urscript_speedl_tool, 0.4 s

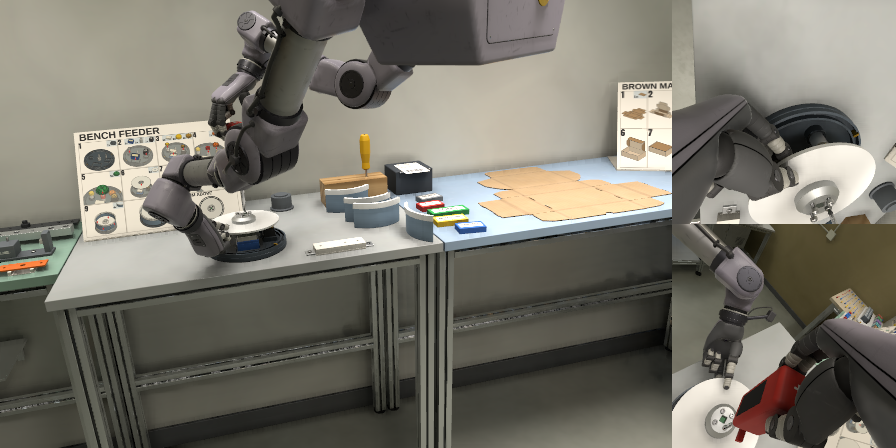R -246 226 1285, -1 100 0, -82 -1 -57, 35, tips 11 19 124, 22 69 126, 5 71 125, -12 43 55, -28 40 51. L -283 436 1209, 44 12 89, 6 -99 10, 0, tips 15 -40 125, 21 -54 125, 5 -54 126, -12 -43 55, -28 -40 51. Base. Camera 503, -2 34 94, 100 6 0

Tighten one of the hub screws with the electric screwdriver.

speedl(in_tool([0.001, -0.002, -0.012, 0.00, 0.00, -0.04]), a=5) # right
rq_move(201) # right
set_thumb([0.000, 0.000, 0.000]) # right
set_index([0.000, 0.000, 0.000]) # right
set_middle([0.000, 0.000, 0.000]) # right
set_ring([0.000, 0.000, 0.000]) # right
set_little([0.000, 0.000, 0.000]) # right
speedl(in_tool([0.000, 0.000, 0.000, 0.00, 0.00, 0.00]), a=5) # left
rq_move(255) # left
set_thumb([0.000, 0.000, 0.000]) # left
set_index([0.000, 0.000, 0.000]) # left
set_middle([0.000, 0.000, 0.000]) # left
set_ring([0.000, 0.000, 0.000]) # left
set_little([0.000, 0.000, 0.000]) # left
set_base([0.000, 0.000, 0.000])
